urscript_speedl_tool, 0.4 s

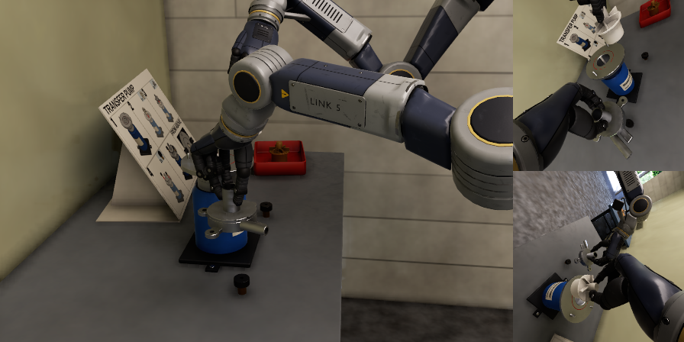R -19 236 944, -33 94 0, 1 0 -100, 6, tips 16 30 124, 17 57 126, 7 45 63, -10 42 56, -22 42 51. L -49 345 780, 0 100 0, 59 0 -81, 19, tips 15 -28 124, 24 -62 125, 6 -62 125, -10 -43 55, -22 -42 50. Base. Camera 538, -1 37 93, 100 2 0

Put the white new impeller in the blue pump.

speedl(in_tool([-0.115, 0.012, 0.090, 0.01, 0.00, 0.03]), a=5) # right
rq_move(255) # right
set_thumb([0.000, 0.000, 0.000]) # right
set_index([0.000, 0.000, 0.000]) # right
set_middle([0.000, 0.000, 0.000]) # right
set_ring([0.000, 0.000, 0.000]) # right
set_little([0.000, 0.000, 0.000]) # right
speedl(in_tool([0.000, 0.000, 0.000, 0.00, 0.00, 0.00]), a=5) # left
rq_move(243) # left
set_thumb([0.000, 0.000, 0.000]) # left
set_index([0.000, 0.000, 0.000]) # left
set_middle([0.000, 0.000, 0.000]) # left
set_ring([0.000, 0.000, 0.000]) # left
set_little([0.000, 0.000, 0.000]) # left
set_base([0.000, 0.000, 0.000])
